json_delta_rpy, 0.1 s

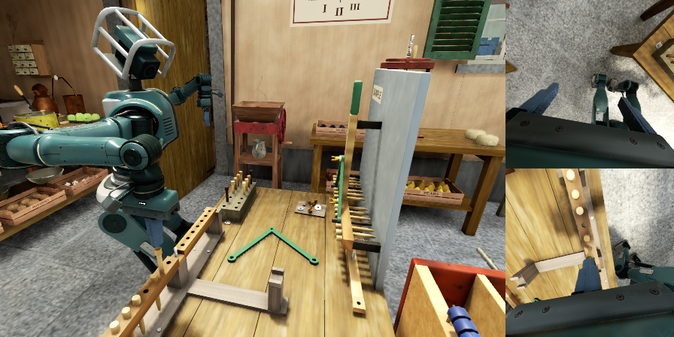R 121 -590 204, 0 0 -100, -88 47 0, 0. L 298 280 294, 0 0 -100, 0 -100 0, 110. Base. Camera 223 -1120 571, 21 91 -37, 97 -23 -1

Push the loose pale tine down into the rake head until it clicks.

{"right": {"position": {"x": 0.0, "y": 0.0, "z": -1.0}}}
